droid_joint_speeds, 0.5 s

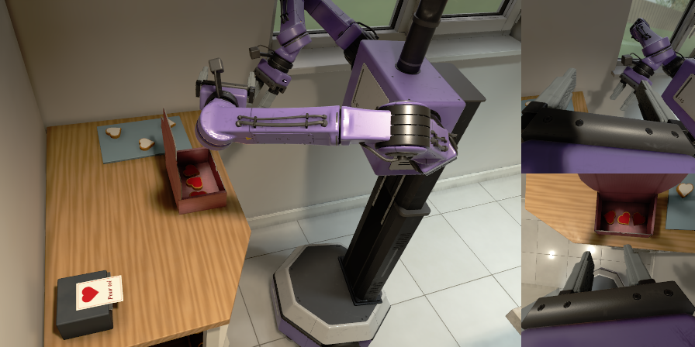R joints 125 40 77 125 68 80 39, 447 -39 308, 45 22 -86, 43 -90 0, 48. L joints 137 31 31 77 73 -98 107, 543 91 476, -19 -98 -7, -98 19 0, 94. Torso joints 813. Base. Camera 651 923 971, -18 -71 -68, -98 15 11

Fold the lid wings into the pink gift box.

[0.00, 0.00, 0.00, 0.00, 0.00, 0.00, 0.00, 0.49, 0.00, 0.01, 0.00, 0.00, 0.00, 0.00, 0.00, 0.00, 0.000, 0.000, 0.000, -0.111]
